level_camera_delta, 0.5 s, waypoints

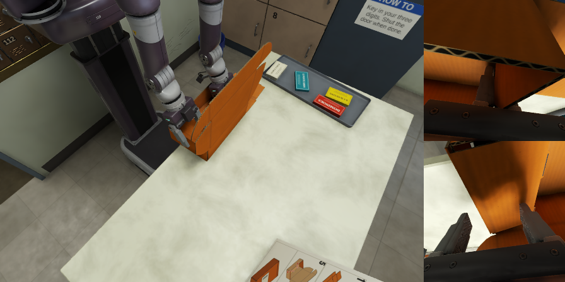R -69 629 397, 35 90 -26, 60 0 80, 78. L 66 700 576, 35 91 -24, 58 0 81, 8. Base. Camera 1519, -1 86 51, 100 1 0

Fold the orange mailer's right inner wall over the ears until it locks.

R507539494499499500474 L498510501500501500498 B500500500
